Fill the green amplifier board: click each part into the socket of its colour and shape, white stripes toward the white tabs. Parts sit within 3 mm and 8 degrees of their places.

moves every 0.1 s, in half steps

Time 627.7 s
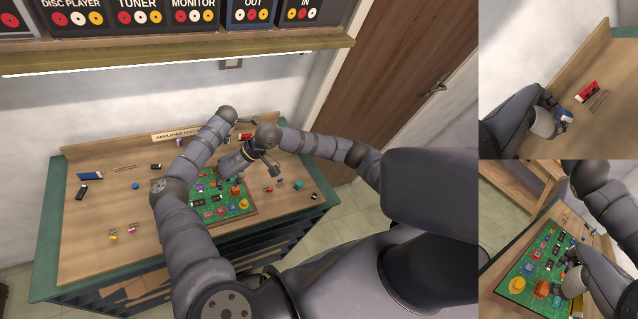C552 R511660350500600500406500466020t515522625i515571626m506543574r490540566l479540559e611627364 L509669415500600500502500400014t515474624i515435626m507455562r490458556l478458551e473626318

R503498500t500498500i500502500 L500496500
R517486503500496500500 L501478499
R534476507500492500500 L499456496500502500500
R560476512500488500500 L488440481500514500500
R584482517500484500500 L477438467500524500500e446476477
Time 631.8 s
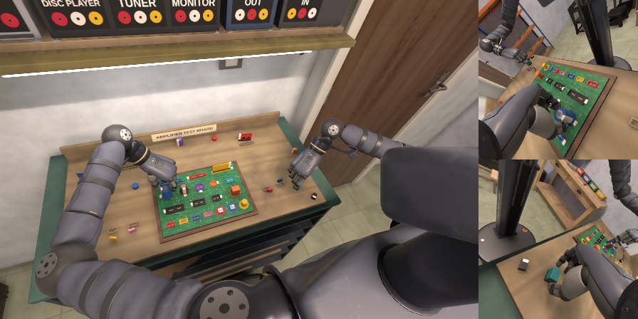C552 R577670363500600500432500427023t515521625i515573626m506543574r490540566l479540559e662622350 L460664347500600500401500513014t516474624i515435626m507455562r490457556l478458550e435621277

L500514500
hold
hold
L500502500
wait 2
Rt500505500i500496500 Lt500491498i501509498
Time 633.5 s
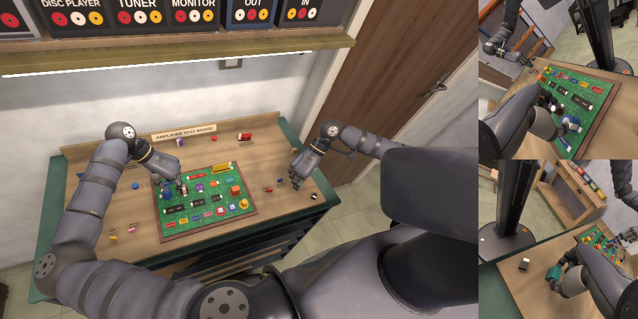C552 R577671363500600500432500427012t515528624i516566625m506543571r490540563l479540557e662622350 L465661346500600500401500513022t516479624i515428626m507456568r490459560l478460554e435621276

Rm500500497r500500497l501501498 L513510496m500500505r500500504
Rm500500497r500500497l500500498 L501522499m499500502r500499503l501500504
L500532500m499500502r500500502l500500502
Rm500500497r500501497l500500498 L501542499
L500548500
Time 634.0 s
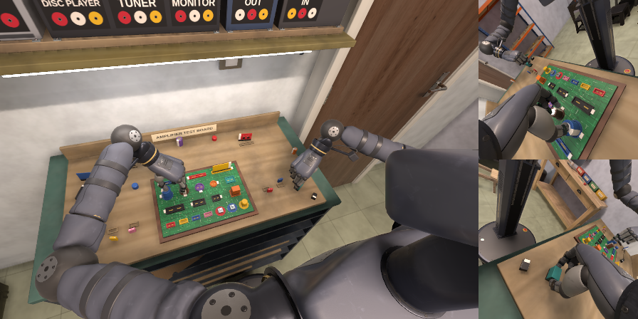C552 R578671362500600500432500427011t515528624i515566625m507544567r490540559l479540554e662622350 L467662345498600501401498513022t515479624i515428626m506456573r490459565l479461559e435622276

Rm500500497r500501498l500501498 L497550500
L496544498
Rm500501498r500501499 L496522498t499499502
L497498500t499499502e496494498
Rm500501499r500501499l500501499 L497484500
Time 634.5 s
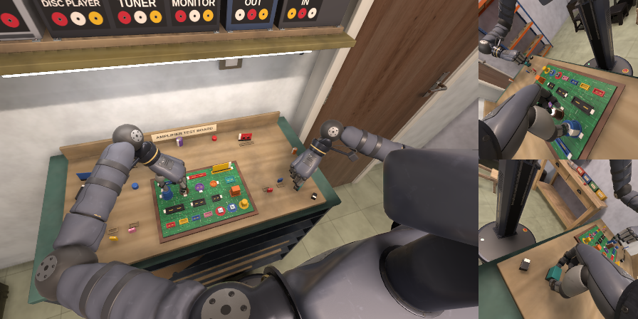C552 R577671363500600500432500427012t515528624i515566625m507544563r490541557l478541552e662623350 L467662345497600500401497513021t515478625i515428626m506456574r490459565l479461559e435621276

L499476501
L501480499
Rr499501499 Lt501500499
hold
hold
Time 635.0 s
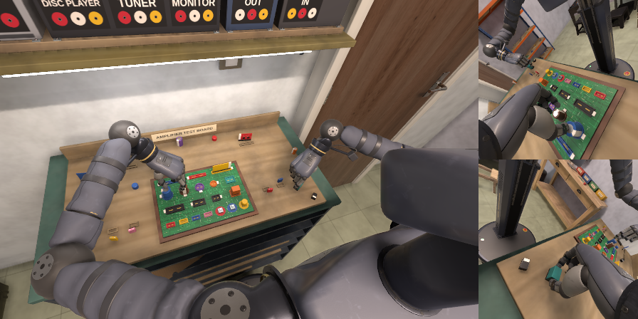C552 R577671363500600500432500427012t515528624i515566625m507545563r490542556l478542551e662623350 L467659345500600500401500513021t515478624i515428626m506456574r490459565l479461559e435620276

hold
hold
R499478499500502500500 L489484502501498499500t500498500i500503499
R489458500 L471472507501494499500t500493499i501508498m500500499r500500499l500500499
R459452503500508500500 L443474515500486500500t500499500i500502500m500500501r500500501l501500500
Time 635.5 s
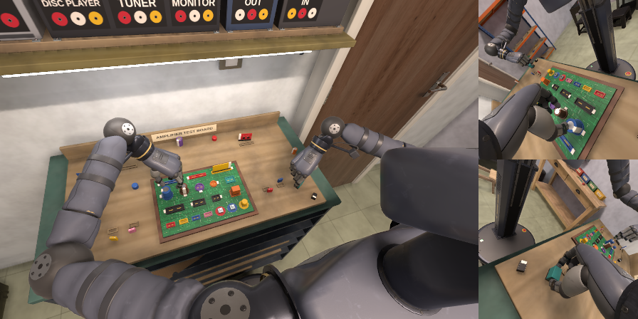C552 R576667363500600500431500428012t515528624i515566625m507545563r490542556l478542551e661622351 L464656346500600500401500511017t515476624i516431625m506456574r490459565l478461559e434619276

R426458503500516500500 L420482520500480500500t500495499i500506499m500500499r500500499l500500499
R405472504500520500500 L406492522500478500500t499502501i499498501m500500501r500500501l500500501
R399486503500520500500e429506536 L404502523501478501500t500497500i500502500m501500500r500501500
R397494503500520500500 L409520522500478503500t500502501i500497501m500500501r500500501
R398496505501522501500 L419534521499480501500i500499500
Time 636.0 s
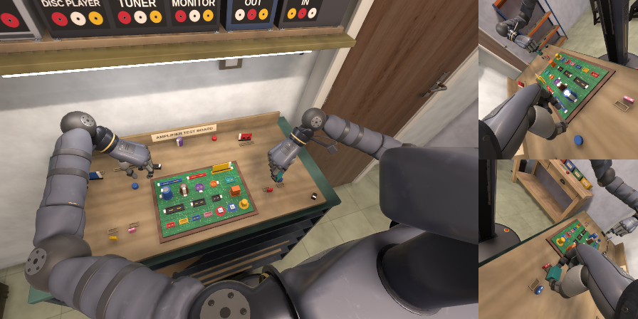C552 R552660364501600500420500441012t515528624i515566625m507545563r490542556l478542551e644623360 L440655352500600500400500491014t515474624i516432625m506457574r490460566l478461560e434615279

R398500505501522501500 L440548515500486500500
R398502505501522501500 L464556509501492501500t500501500
R398502502501522501500 L484550504501496501500
R401504502501522501500 L496534501
R412510502501520501500e428500507 L500518500
